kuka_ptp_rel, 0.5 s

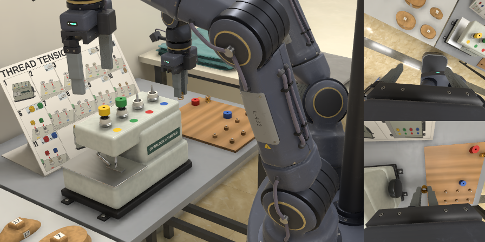R joints -21 29 -52 93 5 59 -8, 453 -374 147, 0 0 -100, -33 -94 0, 16. L joints -16 14 4 62 -21 110 14, 424 222 430, 0 0 -100, 0 -100 0, 110. Torso joints 400. Base. Camera -12 1118 808, 27 -86 -43, -96 -28 -3

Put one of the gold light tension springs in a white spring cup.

R: PTP_REL {A1 -16.01, A2 -3.62, A3 -2.15, A4 -6.99, A5 -4.21, A6 14.41, A7 13.90}
R: GRIP(8.8)
L: PTP_REL {A1 0.02, A2 0.00, A3 -0.01, A4 0.06, A5 0.01, A6 -0.06, A7 0.00}
